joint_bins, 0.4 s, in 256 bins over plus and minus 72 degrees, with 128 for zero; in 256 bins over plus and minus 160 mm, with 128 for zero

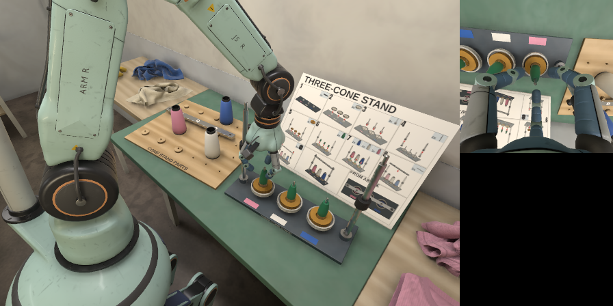R joints 33 9 123 10 40 -101, 305 -206 904, 1 0 -100, 49 87 1, 45, tips 0 -31 146, 26 15 146, -27 16 146. Torso joints 210. Base. Camera -157 -409 1397, 62 42 -66, 55 -84 -1

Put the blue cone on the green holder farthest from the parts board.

132 106 152 130 127 124 107 128 128 128 128 128 128 128 128 128 128 128 128 128
